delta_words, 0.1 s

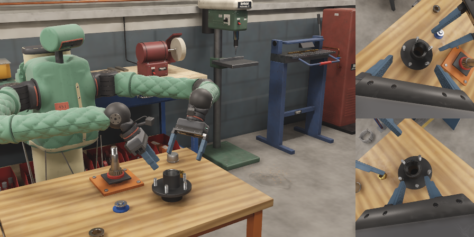R -88 559 1282, 57 82 0, -1 0 -100, 50. L 12 550 1332, -32 80 -51, -86 -2 51, 110. Base. Camera 1515, -1 30 95, 100 2 0

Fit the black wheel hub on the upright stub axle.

R down 1 L right 1 down 10 near 11 tipaway 1 tipright 1
